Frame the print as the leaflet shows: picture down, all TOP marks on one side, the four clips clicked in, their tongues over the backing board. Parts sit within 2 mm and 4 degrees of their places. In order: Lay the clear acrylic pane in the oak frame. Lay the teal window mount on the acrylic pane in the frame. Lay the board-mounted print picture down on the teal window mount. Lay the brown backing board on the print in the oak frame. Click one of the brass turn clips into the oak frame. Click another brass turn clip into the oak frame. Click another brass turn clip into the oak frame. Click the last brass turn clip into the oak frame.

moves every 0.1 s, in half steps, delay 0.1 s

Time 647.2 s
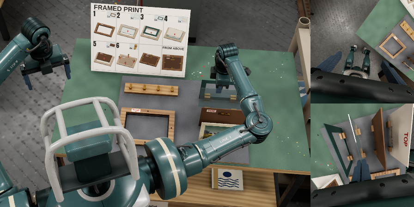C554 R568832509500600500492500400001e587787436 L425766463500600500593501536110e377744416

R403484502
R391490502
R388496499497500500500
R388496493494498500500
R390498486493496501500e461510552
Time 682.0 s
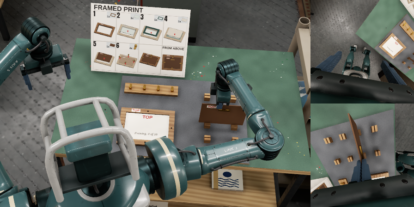C554 R567832492501600500492500400002e592785422 L425766463500600500593501536110e377744416

R414490498487492500500
R398500495484492500500
R393504495484492500500
R393504495486492502500
R393504495486492502500
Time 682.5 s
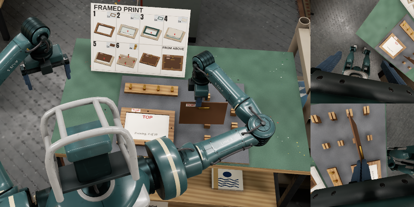C554 R545831491502599489498489401002e587787436 L425766463500600500593501536110e377744416

R394504497487492500500e453504575
R394504497486492499500e448502574
R393504495484494500500e439506574
R395506495486494502500e435506569
R397504497486492502500e427510566
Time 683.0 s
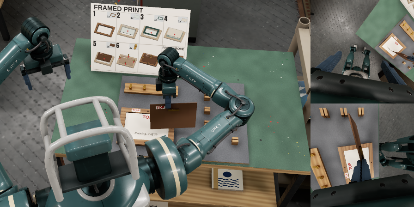C554 R513832489503597474506474404002e570789459 L424766463500600500593501536110e377744416

R405508497489492502500e428512557
R418518497492496499500e436512545
R446524499496498501500e461508526
R472524501
R490512504
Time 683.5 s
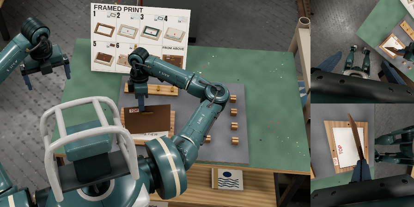C554 R493836488504594467510466406002e557791469 L424766463500600500593501536110e377744416

hold
R500500500
hold
hold
R500506500
R500512500
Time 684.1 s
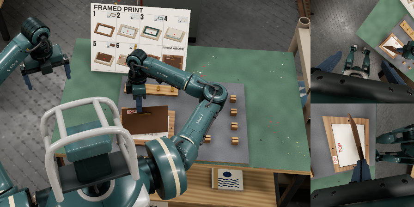C554 R492838488503594467511467406002e556792469 L425766463500600500593501536110e377744416

R500514500499500498500
R502514499499502498500
R503510495500508500500
R505506488500516500500
R505502485500520500500
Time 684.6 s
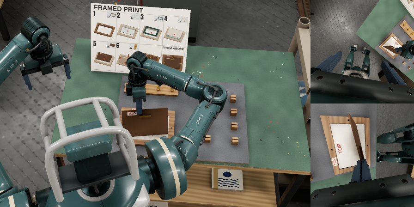C554 R492841487503594466508466406002e556793469 L424766463500600500593501536110e377744416

R505502485501522502500
R505500488500518503500
R502502490498512501500
hold
R499502498500502500540
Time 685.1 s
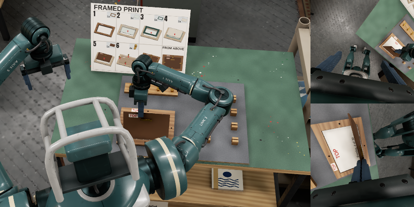C554 R494841484498594466492466406002e561793466 L425766463500600500593501536110e377744416

R500502500501500502540
R500502500500500503540
R500500500498500501533
R500498500500500500500
hold
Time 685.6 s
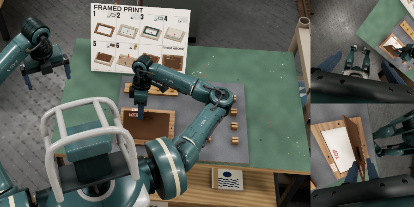C554 R494841484497594466492466406033e561793466 L425766463500600500593501536110e377744416

R500500500
hold
R500502503
R502510514
R504522529
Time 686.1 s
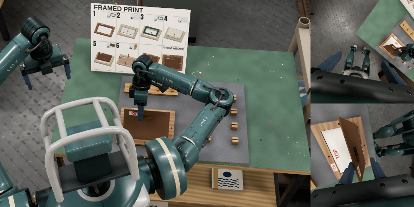C554 R494842485497594466492466406044e561793466 L425766463500600500593501536110e377744416

R504534541
R504542544
R504548539
R505548533
R504546526
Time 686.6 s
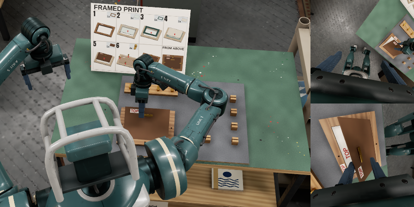C554 R495852495497594466492466406044e557797468 L424766463500600500593501536110e377744416

R503544519
R502538511
R499532508
R500524506
R501516507
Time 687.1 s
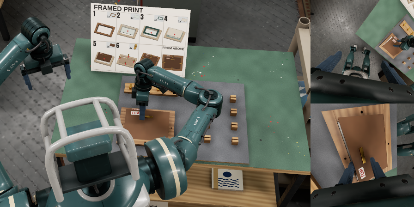C554 R495863499497594466492466406044e554801469 L425766463500600500593501536110e377744416

R501508507
R501502507
R501500507
R501498507
hold
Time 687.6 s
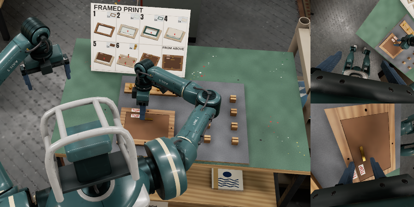C554 R495864501497594466492466406044e553801470 L424766463500600500593501536110e377744416

R500500503
hold
hold
hold
R500494503503492500486
R499488508505480503500
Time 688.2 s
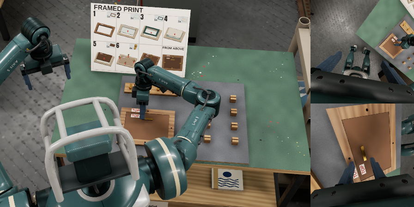C554 R495864501497594466492466406044e552801470 L425766463500600500593501536110e377744416

R496480517508462506500
R493474525509448508500
R490472535511438509500
R487478543512432511500
R483490554512432511500e466484516
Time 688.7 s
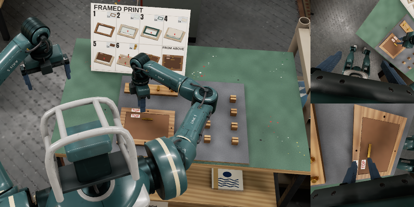C554 R493858508503597475536475410030e547799473 L424766463500600500593501536110e377744416

R480500562513432509500
R478504566513432509500
R477506568513432509500
R475504569515432511500
R477504568513434509500
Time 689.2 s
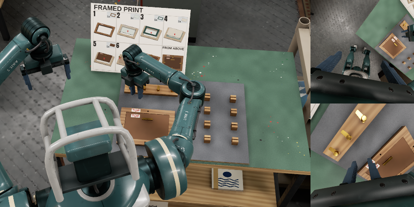C554 R487858525506599489585490448030e536797477 L425766463500600500593501536110e377744416

R479504561511440509500
R481504551509450508500
R486504533508466506500
R491502521505478503500
hold
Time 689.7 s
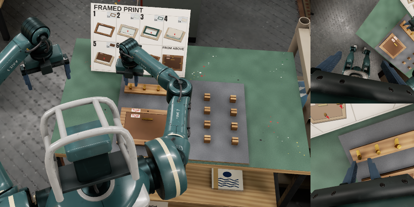C554 R482859537501600499599499487030e528797479 L424766463500600500593501536110e377744416

hold
R500500500501500502500
hold
hold
R500504500
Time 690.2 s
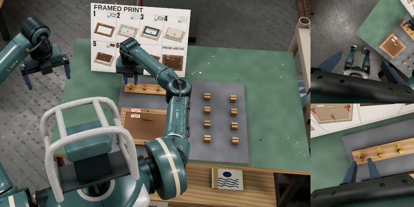C554 R482859538500600500600500492030e527797479 L425766463500600500593501536110e377744416

R500510500
R497516500
R497522500
R497524500
R499522498
